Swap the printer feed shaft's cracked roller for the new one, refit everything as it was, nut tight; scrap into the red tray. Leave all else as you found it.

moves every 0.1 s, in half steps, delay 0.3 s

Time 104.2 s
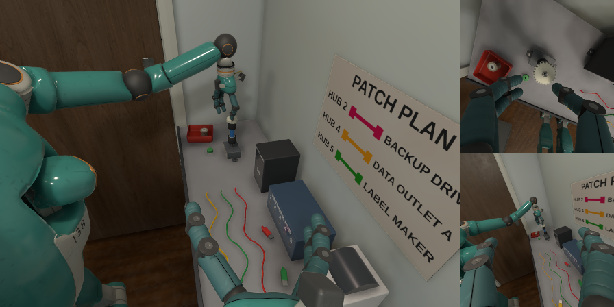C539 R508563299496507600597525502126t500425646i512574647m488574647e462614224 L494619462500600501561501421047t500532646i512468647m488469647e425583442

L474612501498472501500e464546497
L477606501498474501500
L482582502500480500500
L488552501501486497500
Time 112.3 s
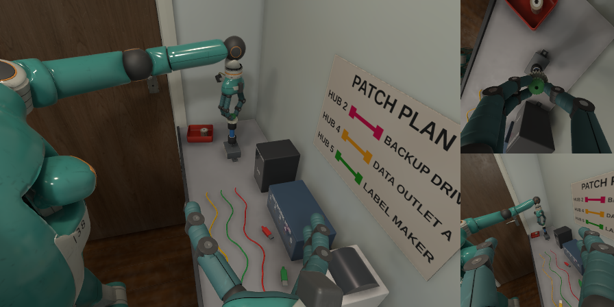C539 R507563299496507600597525502126t500425646i512574647m488574647e462614224 L502620461498600502584500554015t500518645i512485647m488485646e430567443

L500500500500500500500t500480491i500517493m500514494
Lt500479490i500518493m500515493
hold
Lt500484493i500514495m500512495
L499500498t500494498i500505499m500504499
L497500499t500501500i500499500m500499500
Lt500502500i500498500m500498500
L498502501500492500500t500503500i500497500m500497500e498494501
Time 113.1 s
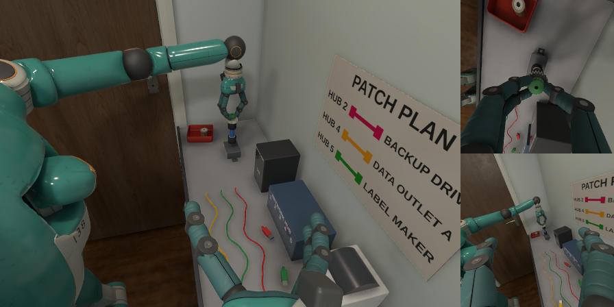C539 R507563299496507600597525502126t500425646i512574647m488574647e462614224 L502620461498600501589501545016t500517645i512484647m488485646e430567442

L498502501500454500500t500503500i500496500m500496500
L498500501502414499500t500506499i500492499m500493500
L500502500502394499500t500504499i500494499
L500500500501390497500t500502500
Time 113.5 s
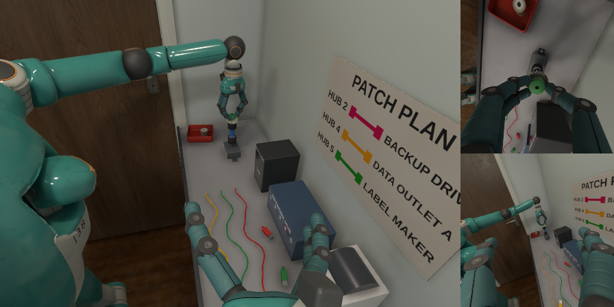C539 R507563299496507600597525502126t500425646i512574647m488574647e462614224 L501620461498600501586501550022t500521646i512482647m488482646e430566442

L500500500501390497500i500499500
L500500500502390499500
L501500497502388499500
L500502500502390499500e498500501
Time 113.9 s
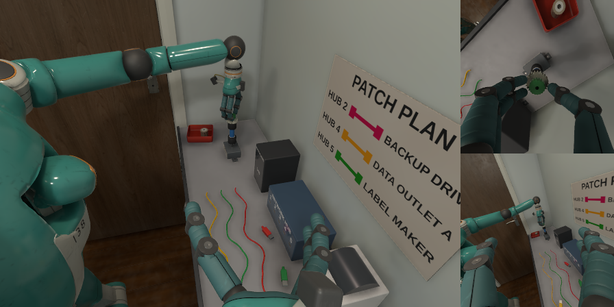C539 R507563299496507600597525502126t500425646i512574647m488574647e462614224 L501620461498600501536500593032t500525645i512476646m488476646e430568442

L500502500503390498500
L498500501503388498500
L500498500501388497500
L500500500501390497500
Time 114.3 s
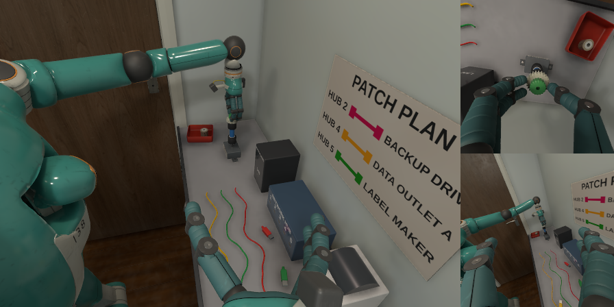C539 R507563299496507600597525502126t500425646i512574647m488574647e462614224 L501620461498600501448498585032t500525646i512476646m488476646e430569442

L500502500501390497500
L500500500502390499500
L500498500502390499500
L502500499503388498500
